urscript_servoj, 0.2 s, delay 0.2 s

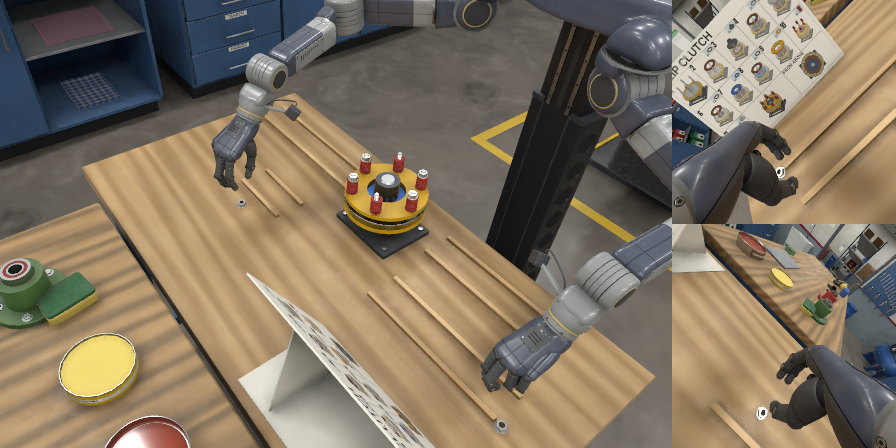R joints 32 83 -93 53 83 -47 5, 700 -209 105, 0 0 -100, 95 30 0, 32, tips 15 23 124, 24 70 126, 6 71 125, -10 40 66, -21 39 60. L joints 80 67 -84 81 72 -56 -9, 520 445 72, -1 0 -100, -99 11 1, 32, tips 15 -23 124, 23 -70 125, 6 -70 125, -10 -40 66, -21 -39 60. Torso joints 620. Base. Camera 1051 695 896, -40 -59 -70, -85 53 4
servoj([0.5593, 1.4487, -1.6155, 0.9217, 1.4487, -0.8155, 0.0876]) # right
rq_move(170) # right
set_thumb([0.015, 0.023, 0.124]) # right
set_index([0.024, 0.070, 0.126]) # right
set_middle([0.006, 0.071, 0.125]) # right
set_ring([-0.010, 0.040, 0.066]) # right
set_little([-0.021, 0.039, 0.060]) # right
servoj([1.4014, 1.1728, -1.4632, 1.4153, 1.2496, -0.9716, -0.1509]) # left
rq_move(170) # left
set_thumb([0.015, -0.023, 0.124]) # left
set_index([0.023, -0.070, 0.125]) # left
set_middle([0.006, -0.070, 0.125]) # left
set_ring([-0.010, -0.040, 0.066]) # left
set_little([-0.021, -0.039, 0.060]) # left
set_torso([0.620])
set_base([0.000, 0.000, 0.0000])

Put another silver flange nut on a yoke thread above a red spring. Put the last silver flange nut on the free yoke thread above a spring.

servoj([0.5995, 1.3629, -1.6821, 0.9095, 1.3924, -0.7135, 0.1323]) # right
rq_move(171) # right
set_index([0.024, 0.069, 0.125]) # right
servoj([1.3033, 1.1743, -1.4547, 1.2050, 1.1904, -0.8874, -0.0606]) # left
rq_move(169) # left
set_middle([0.006, -0.070, 0.126]) # left
set_base([0.000, 0.000, 0.0003])
